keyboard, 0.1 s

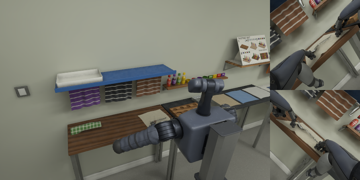R 337 973 1182, -24 90 35, -51 -43 74, 81, tips 15 -1 125, 21 95 126, 4 96 125, -13 95 122, -27 94 107. L 162 976 1118, -5 90 43, 11 44 -89, 83, tips 15 1 124, 23 -97 125, 6 -98 125, -10 -41 66, -22 -39 60. Base. Camera 1816, 0 45 89, 100 1 0

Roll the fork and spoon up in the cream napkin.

R> d1 f1 s4 x2 L> d1 s4 x15 index 0 2 0 middle 0 1 0
